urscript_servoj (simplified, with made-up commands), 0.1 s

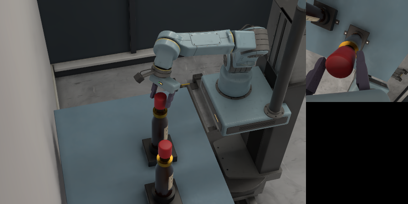R joints 100 -39 94 78 23 96 116, 518 310 308, 29 20 -94, 56 -83 -1, 58. Torso joints 496. Base. Camera 799 1409 1506, -17 -66 -74, -97 24 0
servoj([1.7516, -0.6850, 1.6357, 1.3699, 0.3937, 1.6685, 2.0312])
rq_move(50)
set_torso([0.496])
set_base([0.000, 0.000, 0.0000])

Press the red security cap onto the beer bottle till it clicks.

servoj([1.7582, -0.6660, 1.6301, 1.3295, 0.3538, 1.7151, 2.0311])
